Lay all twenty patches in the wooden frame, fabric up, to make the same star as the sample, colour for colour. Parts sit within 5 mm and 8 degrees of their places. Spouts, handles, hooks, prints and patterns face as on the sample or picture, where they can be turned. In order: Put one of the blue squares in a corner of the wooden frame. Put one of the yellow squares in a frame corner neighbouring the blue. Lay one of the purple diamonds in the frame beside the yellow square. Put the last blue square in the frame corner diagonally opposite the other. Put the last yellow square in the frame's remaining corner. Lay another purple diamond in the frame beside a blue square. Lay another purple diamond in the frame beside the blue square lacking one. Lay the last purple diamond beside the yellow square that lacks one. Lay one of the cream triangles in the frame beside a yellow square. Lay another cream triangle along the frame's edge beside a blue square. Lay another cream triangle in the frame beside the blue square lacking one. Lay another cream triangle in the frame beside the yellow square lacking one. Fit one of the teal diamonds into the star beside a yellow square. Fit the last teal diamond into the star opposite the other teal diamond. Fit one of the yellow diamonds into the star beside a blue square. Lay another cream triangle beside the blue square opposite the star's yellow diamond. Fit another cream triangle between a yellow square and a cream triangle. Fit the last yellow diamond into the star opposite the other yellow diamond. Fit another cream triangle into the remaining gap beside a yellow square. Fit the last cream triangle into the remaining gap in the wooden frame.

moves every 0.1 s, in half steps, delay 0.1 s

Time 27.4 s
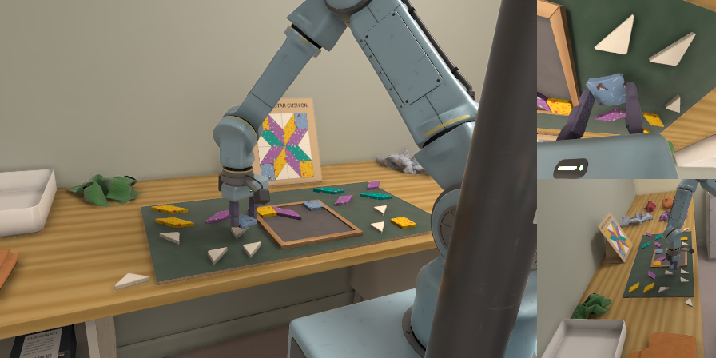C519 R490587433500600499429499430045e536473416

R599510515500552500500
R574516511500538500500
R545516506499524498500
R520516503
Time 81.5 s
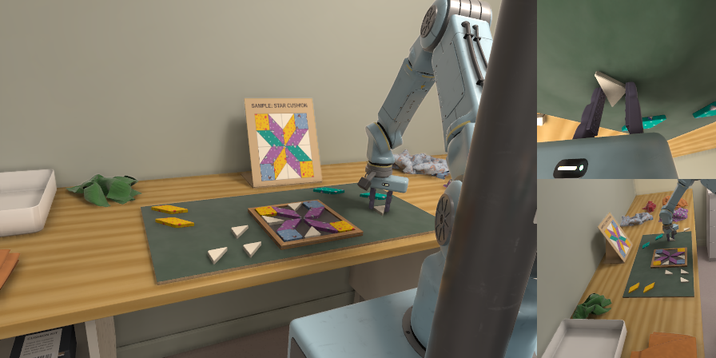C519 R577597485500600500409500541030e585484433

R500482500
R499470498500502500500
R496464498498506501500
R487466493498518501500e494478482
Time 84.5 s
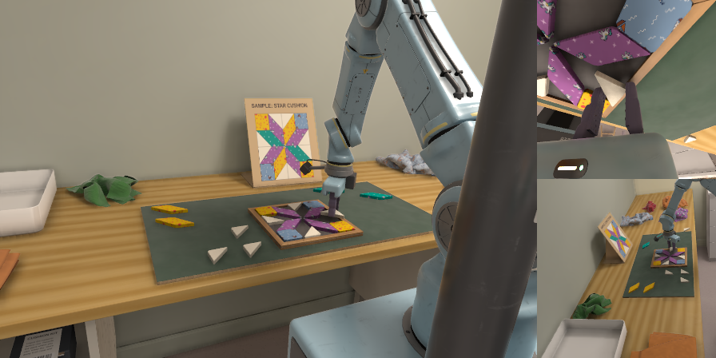C519 R547593469500600500538500593030e550474423

R500512500
R500506500500502500504
R500502500
R500500500
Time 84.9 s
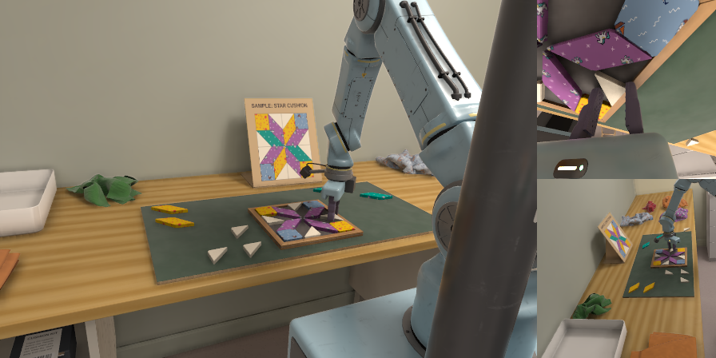C519 R547595469500600500539500592034e550476424

R500494500
R501486502500500500505
R502478503
R506474508
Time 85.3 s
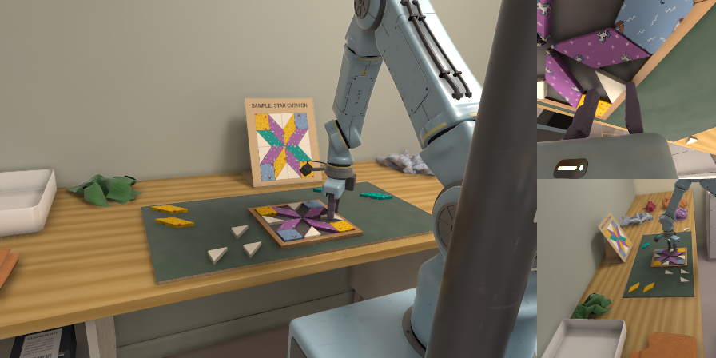C519 R547593469500600500539500592039e550475423

R520474523
R539478541
R555488562
R564496574500498500500
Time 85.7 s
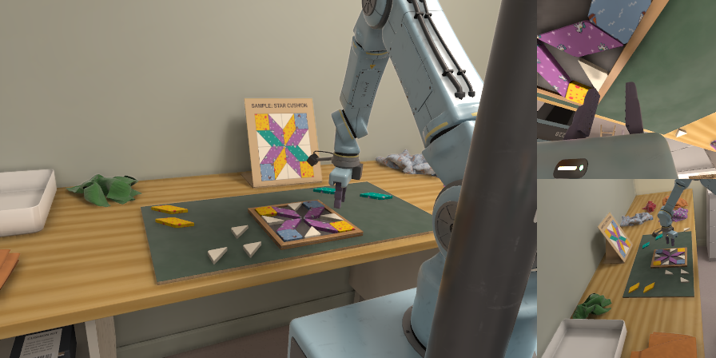C519 R553588476500600500539500592039e553473423

R572502581
R575500581
R573500583e550546542
R572502581
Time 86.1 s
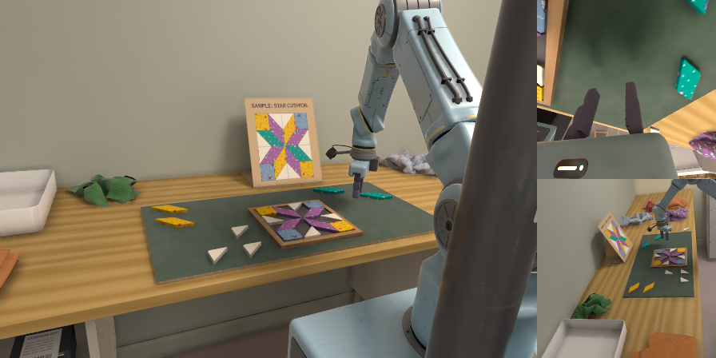C519 R569588493500600499538501593039e562481432

R573504580
R568506576
R552512558
R536516541
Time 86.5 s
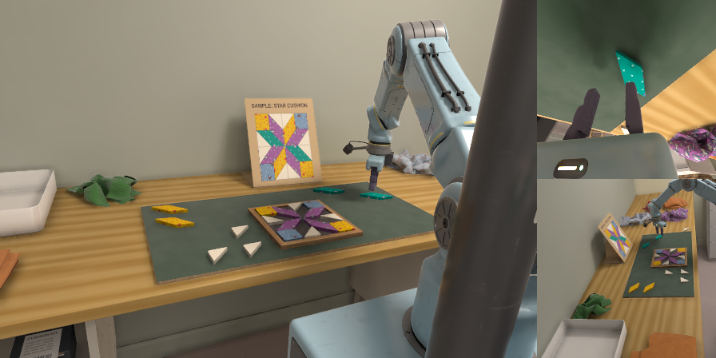C519 R584589510500600499538501593039e572493441

R520518523
R506516508
R498510501
R500506500
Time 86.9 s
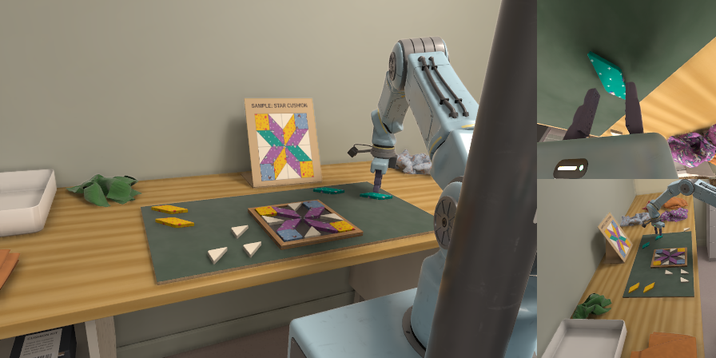C519 R588592515500600500538500593039e575501445

R500504500
hold
hold
R499506498
R499512496
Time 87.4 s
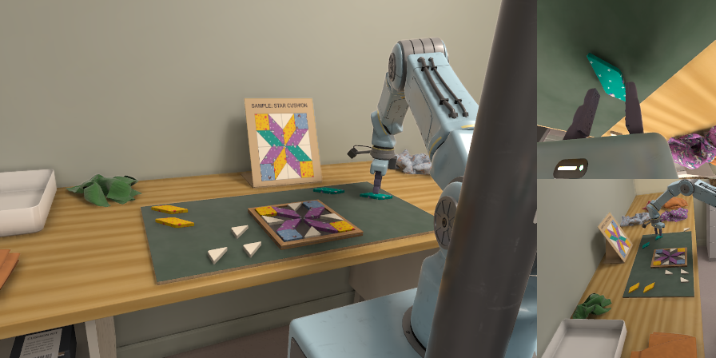C519 R588593515500600500538500593039e575501445

R499516496
R499516498
R499512498
R500504500500500500491
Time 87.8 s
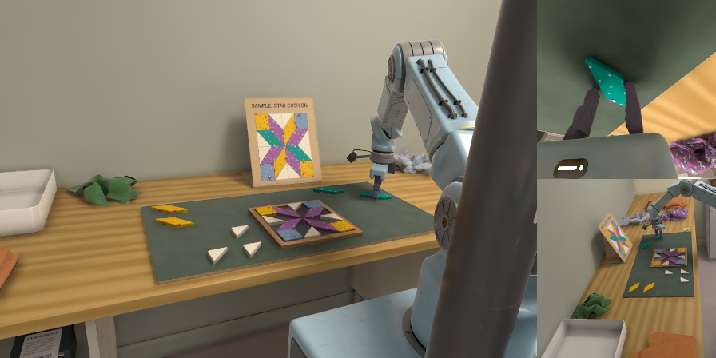C519 R587596514500600500538500593039e575502446

R500500500
hold
hold
hold
R500492500500500500497
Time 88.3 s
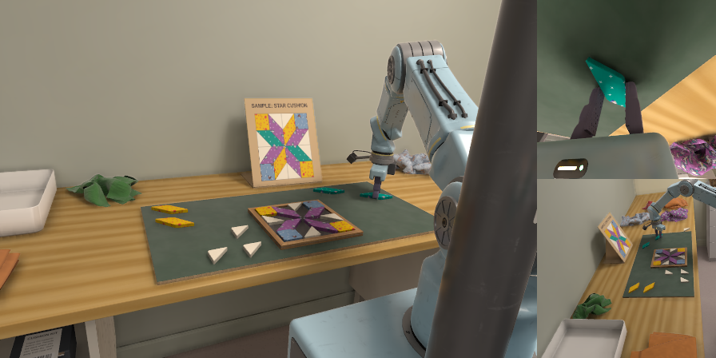C519 R587597514500600500538500593032e575502446

R500482500
R499470498500498500500
R495464496500492500500
R487466487500480500500
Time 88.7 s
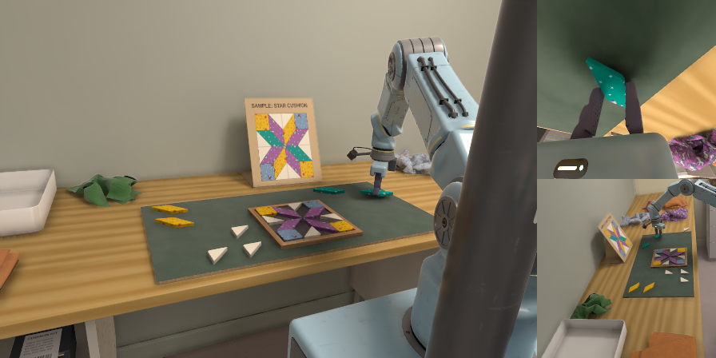C519 R587593514500600500537500593032e574500445

R480474477500464500500
R471484465500446500500
R464494457499434498500e506460475
R460500455499428498500
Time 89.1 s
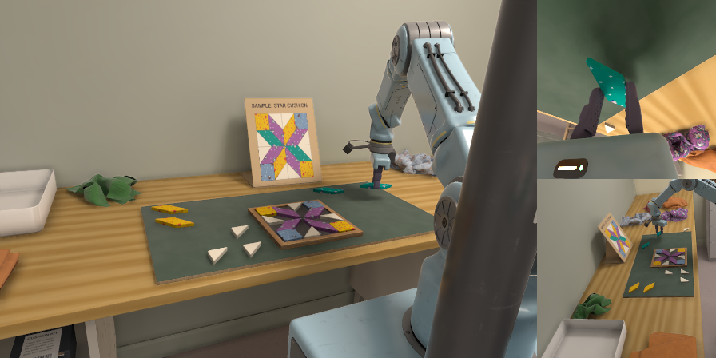C519 R583587509500600500511500599032e574492440

R459500453500426500500
R458500452500426500500
R458500452500428500500
R459500453498428501500
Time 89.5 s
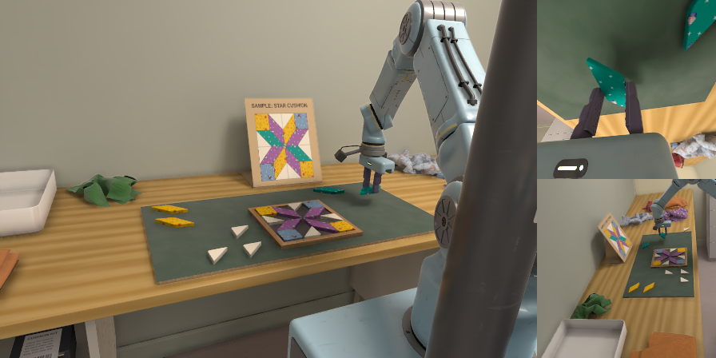C519 R574587498500600500456500590032e575485435

R461498452497428500500
R459500453499426498500
R458500454500426500500
R459500453500426500500
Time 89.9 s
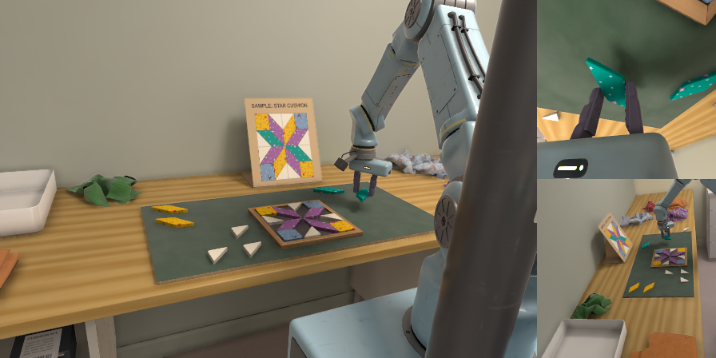C519 R565587488500600500415501552032e575479431

R461500452500426500500e508484484
R458500452500426500500
R459500453500428500500
R459500453500428500500
